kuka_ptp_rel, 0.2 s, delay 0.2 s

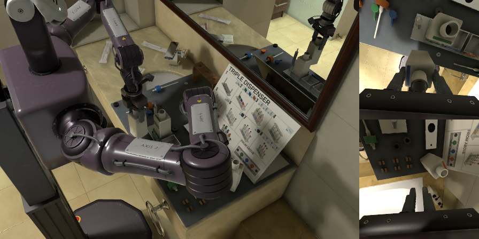R joints 117 54 -123 124 -78 -10 -113, 440 -272 230, 24 -20 -95, 97 2 24, 14. L joints 103 34 -112 132 -72 -2 19, 316 105 182, 0 0 -100, 22 -98 0, 55. Torso joints 786. Base. Camera 31 -716 1080, 35 58 -73, 87 -50 1

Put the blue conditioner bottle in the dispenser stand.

R: PTP_REL {A1 0.08, A2 0.04, A3 0.04, A4 0.02, A5 -0.06, A6 0.08, A7 -0.02}
L: PTP_REL {A1 1.40, A2 -6.25, A3 1.73, A4 -2.10, A5 0.32, A6 2.72, A7 25.50}
L: GRIP(45.4)
